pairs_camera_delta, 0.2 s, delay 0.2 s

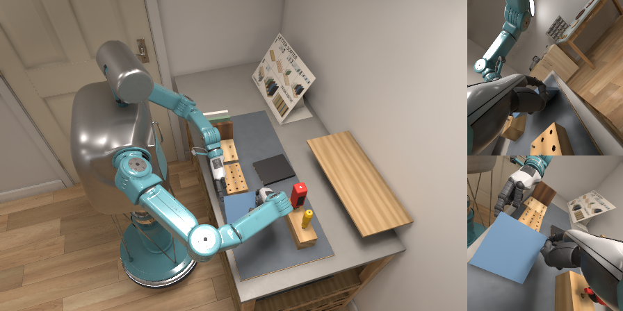R 107 205 1269, -14 65 75, -1 -76 65, 0, tips 33 78 94, 28 110 121, 5 40 64. L -47 139 1348, 19 81 56, -24 -51 82, 0, tips 33 -78 94, 29 -110 121, 6 -40 64. Base. Camera 1219, 0 -63 -78

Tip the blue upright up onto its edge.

R: position x=+4 y=+16 z=-43 rotation rx=+0.0 ry=-0.7 rz=-0.4 thumb thumb_x=+0 thumb_y=+0 thumb_z=+0 index index_x=+4 index_y=-1 index_z=+0 middle middle_x=+0 middle_y=+1 middle_z=+0 | L: position x=+9 y=+15 z=-42 rotation rx=-0.1 ry=-0.5 rz=-0.6 thumb thumb_x=+0 thumb_y=+0 thumb_z=+0 index index_x=-4 index_y=+0 index_z=+0 middle middle_x=+0 middle_y=+0 middle_z=+0 | base forward=+0 left=+0 turn_left=+0.0
